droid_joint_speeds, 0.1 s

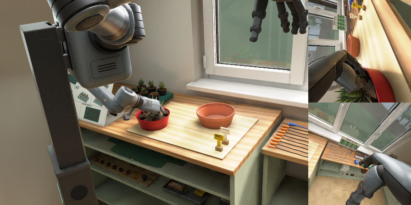R joints 87 146 -72 136 113 -60 12, 383 -449 1361, 0 0 -100, 100 0 0, 96, tips 17 -13 122, 29 106 123, 6 107 125, -18 107 121. L joints -12 55 -64 114 -50 -59 53, 340 223 890, 36 55 -75, -84 54 0, 15, tips 17 -30 123, 25 -62 125, 6 -61 125, -13 -40 64. Torso joints 843. Base. Camera -189 -998 1520, 37 84 -39, 89 -44 -10

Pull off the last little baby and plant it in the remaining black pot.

[-0.01, -0.02, 0.00, -0.01, -0.01, 0.00, 0.01, 0.00, 0.000, 0.000, 0.000, 0.000, 0.000, 0.000, 0.000, 0.000, 0.000, 0.000, 0.000, 0.000, 0.01, -0.01, 0.00, -0.01, 0.01, 0.00, -0.01, 1.00, 0.010, -0.012, -0.010, 0.000, 0.000, 0.000, 0.000, 0.010, -0.003, 0.000, 0.000, -0.013, 0.000, 0.000, 0.000, 0.00]
